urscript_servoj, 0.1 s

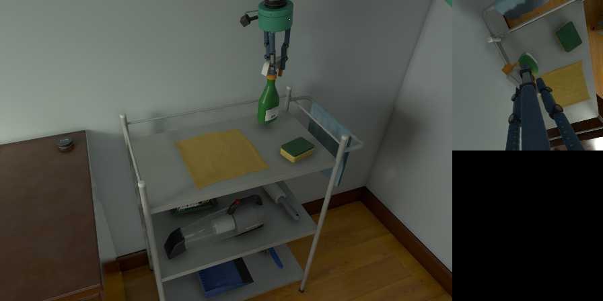R joints -41 67 5 37 -8 68 69, 851 650 232, 14 -6 -99, -43 -90 -1, 36. Torso joints 200. Camera -165 379 688, 73 31 -61, 41 -91 2
servoj([-0.7078, 1.1647, 0.0833, 0.6405, -0.1449, 1.1873, 1.2005])
rq_move(183)
set_torso([0.200])

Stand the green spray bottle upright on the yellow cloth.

servoj([-0.7517, 1.0657, 0.1327, 0.7463, -0.1493, 1.1428, 1.2527])
rq_move(254)
